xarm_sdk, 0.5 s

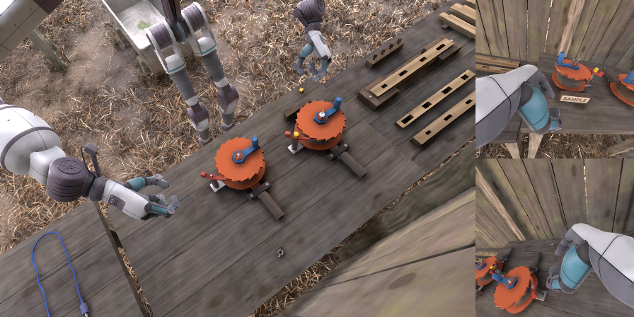R 655 -393 212, 1 75 -66, 100 -1 0, 16, tips 24 32 133, 26 84 135, 9 54 93. L 488 247 68, 16 -68 -72, -98 -21 -2, 14, tips 24 -34 133, 26 -82 136, 8 -54 93. Base. Camera 1024 -331 910, -43 18 -88, 57 81 -11
right.set_servo_cartesian([655.1, -392.7, 212.3, 180.0, -48.8, 89.6])
right.set_gripper_position(118)
right.move_thumb(24.2, 32.4, 133.2)
right.move_index(25.7, 84.3, 134.9)
right.move_middle(8.6, 54.3, 92.7)
left.set_servo_cartesian([488.1, 247.4, 67.9, -178.5, -44.1, -78.9])
left.set_gripper_position(100)
left.move_thumb(23.9, -33.8, 133.0)
left.move_index(25.6, -82.5, 135.6)
left.move_middle(8.4, -54.0, 92.9)
base.move(0.0, 0.0, 0.0)

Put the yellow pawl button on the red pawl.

right.set_servo_cartesian([655.2, -392.7, 212.6, 180.0, -48.7, 89.6])
right.set_gripper_position(119)
right.move_thumb(24.3, 31.8, 133.2)
right.move_index(25.7, 84.2, 134.8)
right.move_middle(8.6, 54.5, 92.2)
left.set_servo_cartesian([487.5, 250.7, 21.8, -179.3, -45.1, -75.4])
left.set_gripper_position(101)
left.move_thumb(24.0, -33.8, 133.8)
left.move_index(25.3, -82.5, 135.5)
left.move_middle(8.4, -54.0, 93.1)
base.move(0.1, 0.0, 0.0)
